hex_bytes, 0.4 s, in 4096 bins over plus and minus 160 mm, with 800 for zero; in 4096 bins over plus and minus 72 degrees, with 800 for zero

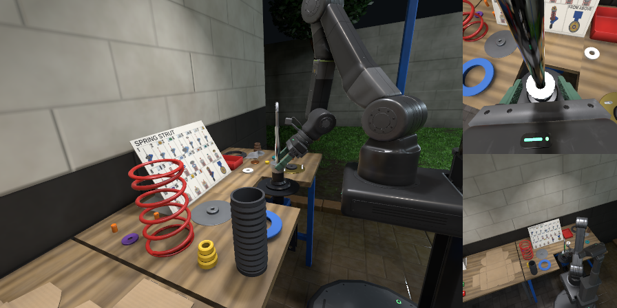R 159 303 801, -70 71 9, 13 0 99, 74. Base. Camera 418, -2 30 95, 100 8 0

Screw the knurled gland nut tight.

8097F87FF8DD80C723545800800800
